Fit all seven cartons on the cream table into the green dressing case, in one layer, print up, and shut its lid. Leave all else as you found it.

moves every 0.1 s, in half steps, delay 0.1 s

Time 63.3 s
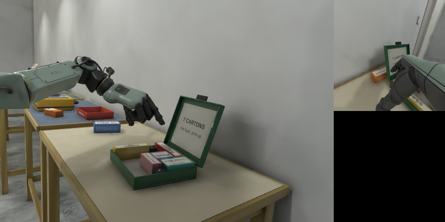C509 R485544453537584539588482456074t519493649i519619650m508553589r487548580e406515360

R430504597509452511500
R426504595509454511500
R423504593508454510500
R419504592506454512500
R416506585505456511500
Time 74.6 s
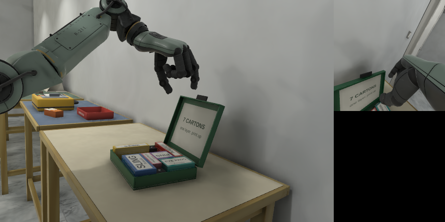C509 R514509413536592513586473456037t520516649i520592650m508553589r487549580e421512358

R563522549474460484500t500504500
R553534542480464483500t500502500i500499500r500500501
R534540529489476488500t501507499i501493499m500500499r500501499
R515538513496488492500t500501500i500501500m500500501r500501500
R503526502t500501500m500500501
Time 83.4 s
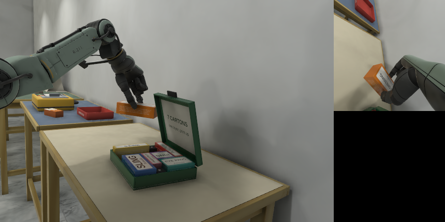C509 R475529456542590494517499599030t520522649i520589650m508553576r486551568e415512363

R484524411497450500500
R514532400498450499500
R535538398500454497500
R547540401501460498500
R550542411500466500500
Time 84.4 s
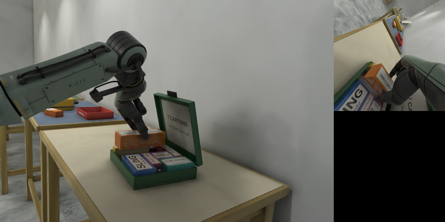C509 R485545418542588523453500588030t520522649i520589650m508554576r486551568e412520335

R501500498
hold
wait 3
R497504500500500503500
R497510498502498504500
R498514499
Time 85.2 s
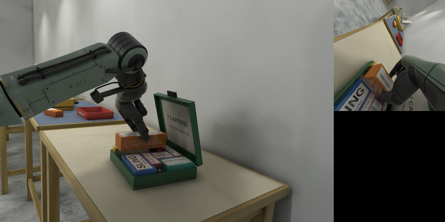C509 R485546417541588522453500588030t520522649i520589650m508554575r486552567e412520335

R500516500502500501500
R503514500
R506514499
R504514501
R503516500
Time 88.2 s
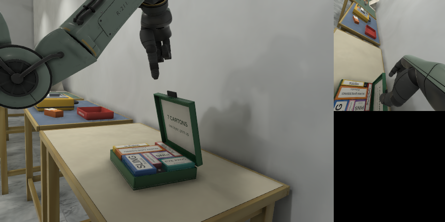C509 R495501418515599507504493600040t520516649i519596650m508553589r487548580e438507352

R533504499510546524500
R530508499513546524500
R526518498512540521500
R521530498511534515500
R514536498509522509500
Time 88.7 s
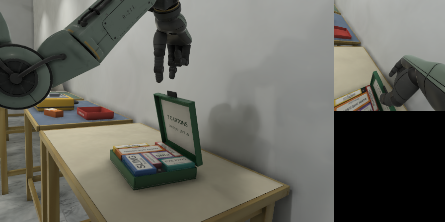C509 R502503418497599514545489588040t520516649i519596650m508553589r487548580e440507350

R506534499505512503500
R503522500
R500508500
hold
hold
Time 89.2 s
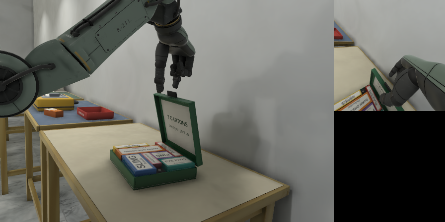C509 R504509418495598517553488584040t520516649i519596650m508553589r487548580e436510347

hold
R503516502t500504500i500497500
R505532503t500507500i500493500
R507536505t500510500i500490500
R502532501504500498500t500506500i500497500
R473528483513502495500t500504499i500495499m500500499r500500499
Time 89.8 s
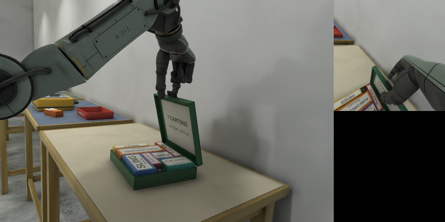C509 R505515419495598517553488584030t520522649i520590650m508553589r487548580e434511346

R440524463520502492500t500499500i500498500m500500501r500501500
R427526454523502492500t500501500i500499500m500500501r500500501
R432534455524502490500t500503500i500501500r500500501
R438542459526500491500t500501500i500497500
R443550463526500491500t501506499i501491499m500500497r500500498
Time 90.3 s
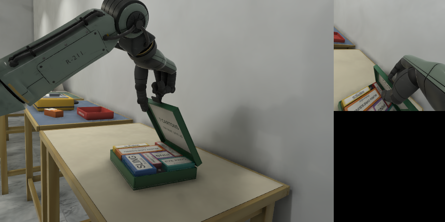C509 R491522411502594534553470580025t520526648i520588650m508553590r487548580e411521332

R446560465526502491500t500499500i500499500m500500499r500500499
R450566467527502490500t500501500i500499500r500500501
R458572473527500490500t500502500i500497500r500500501
R469576478526500491500t500509498i501490498m500500497r500501497
R478576482525502493500t501514497i502486497m500500496r500500496
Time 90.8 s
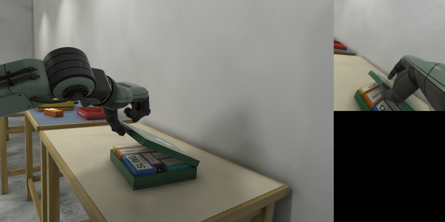C509 R478538403511582556549447569020t520528648i520583650m508553589r487548580e382522319

R488570486522502493500t499498501i499504501m500500502r500500501
R494560491519502494500t499492502m500500503
R499546494513502495500t499490503i498510502
R501532496510502497500t500494501i500503500m500500501
R501524498507500497500t500498500
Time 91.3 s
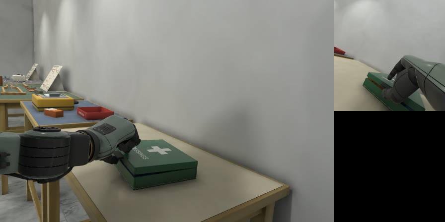C509 R475555400517569570546431556021t519527649i520583650m508553589r487549580e375521317

R500518500t500502500
R500508500t500503499
R500502500500500500500
hold
Ri499499500
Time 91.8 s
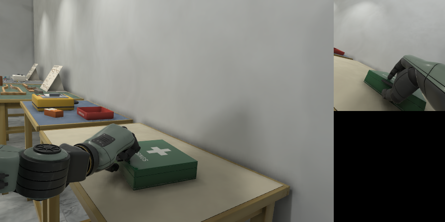C509 R475559400518566573545429554020t519529649i520584650m508552590r487549580e376521318

R497498500t500496500i499503500
R491492496t500493500i499508500
R484488491t500490500i499512500
R476488488497500500500t500489500i500511500
R474484489493500503500t500489500i500509500
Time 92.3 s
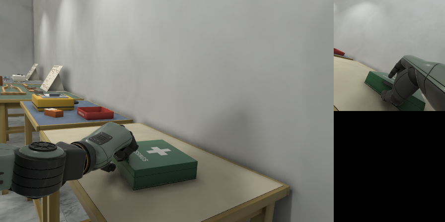C509 R473557399518566573545429554031t519522648i519592650m508552590r487549580e373521317

R475468490487498505500t500493500
R475452490479498510500
R478436490476498510500
R481424492477498508500
R483418493478498507500
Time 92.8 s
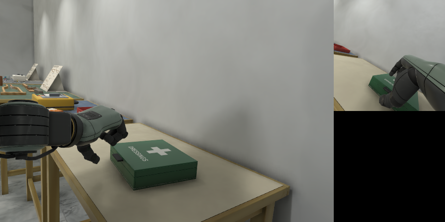C509 R466547396513577562548441564045t519512648i519600650m508552590r487549580e366519315

R487424494481500506500
R492442497487500505500
R496464499
R498484499499498502500
hold
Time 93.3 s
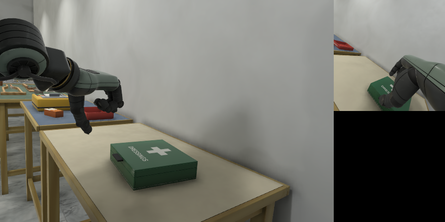C509 R463530394509586550551453572046t519512648i519600650m508552590r487549580e368519314

hold
hold
hold
hold
hold
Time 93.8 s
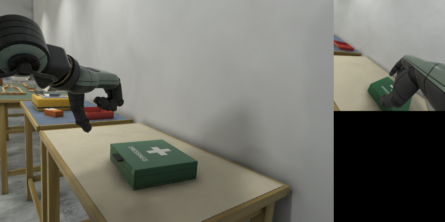C509 R463530394508586550550453573046t519512648i519600650m508552590r487549580e369520315

hold
hold
hold
hold
hold
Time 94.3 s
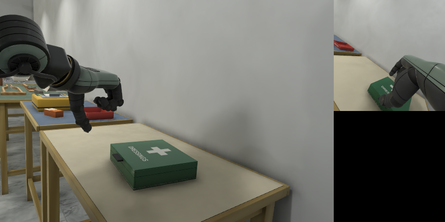C509 R463530394508586550550453573046t519512648i519600650m508552590r487549580e369520315

done
